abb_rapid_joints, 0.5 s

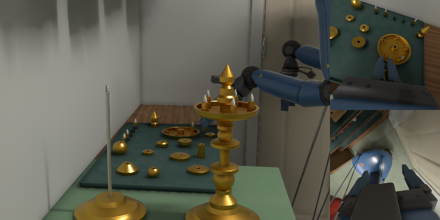R joints 0 -26 132 0 -106 0, 272 -215 843, 0 0 -100, 0 -100 0, 94. L joints -22 -16 113 -37 -70 -123, 451 200 841, 61 36 -71, 51 -86 0, 11. Torso joints 693. Base. Camera -180 1589 1230, 48 -85 -22, -87 -49 0
T_ROB_R: MoveAbsJ [-0.1,-25.7,131.7,0.0,-106.1,0.1], vmax, fine, tool0;
T_ROB_R: g_MoveTo 94.0;
T_ROB_L: MoveAbsJ [-22.2,-16.4,113.1,-36.8,-69.7,-122.6], vmax, fine, tool0;
T_ROB_L: g_MoveTo 11.3;
Set_torso [692.9];
Set_base [0.0,0.0,0.0];

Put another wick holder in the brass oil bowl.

T_ROB_R: MoveAbsJ [-0.1,-25.7,131.8,0.0,-106.0,0.1], vmax, fine, tool0;
T_ROB_L: MoveAbsJ [-16.1,-12.5,109.6,-34.3,-66.8,-127.7], vmax, fine, tool0;
T_ROB_L: g_MoveTo 0.3;
Set_base [0.1,0.0,0.0];
